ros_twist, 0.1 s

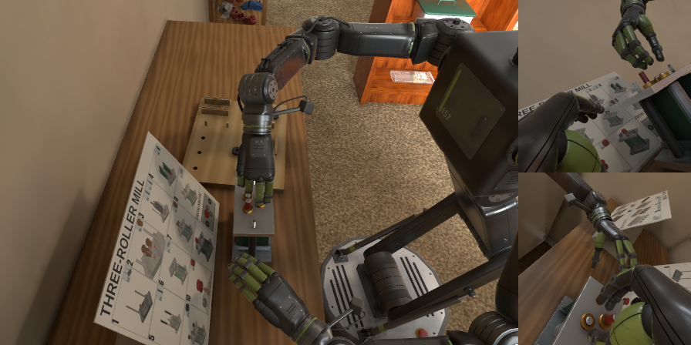R 545 42 190, 1 2 -100, 13 99 2, 30, tips 15 24 125, 23 69 125, 6 69 125, -10 40 66, -22 39 59. L 581 207 107, 44 -67 -60, -42 43 -80, 96, tips 15 12 123, 21 -106 124, 4 -106 125, -13 -107 122, -28 -104 102. Base. Camera 667 555 839, -14 -65 -74, -99 16 5

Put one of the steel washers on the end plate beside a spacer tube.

right_twist: {linear: {x: 0.000, y: 0.000, z: 0.000}, angular: {x: 0.00, y: 0.00, z: 0.00}}
right_gripper: {position: 0.032}
right_thumb: {thumb_x: 0.001, thumb_y: -0.034, thumb_z: 0.001}
right_index: {index_x: 0.000, index_y: 0.051, index_z: 0.010}
right_middle: {middle_x: 0.000, middle_y: -0.037, middle_z: -0.020}
right_ring: {ring_x: 0.000, ring_y: 0.000, ring_z: 0.000}
right_little: {little_x: 0.000, little_y: 0.000, little_z: 0.000}
left_twist: {linear: {x: 0.000, y: 0.000, z: 0.000}, angular: {x: 0.00, y: 0.00, z: 0.00}}
left_gripper: {position: 0.096}
left_thumb: {thumb_x: 0.000, thumb_y: 0.000, thumb_z: 0.000}
left_index: {index_x: 0.000, index_y: 0.000, index_z: 0.000}
left_middle: {middle_x: 0.000, middle_y: 0.000, middle_z: 0.000}
left_ring: {ring_x: 0.000, ring_y: 0.000, ring_z: 0.000}
left_little: {little_x: 0.000, little_y: 0.000, little_z: 0.000}
cmd_vel: {linear: {x: 0.000, y: 0.000}, angular: {z: 0.00}}
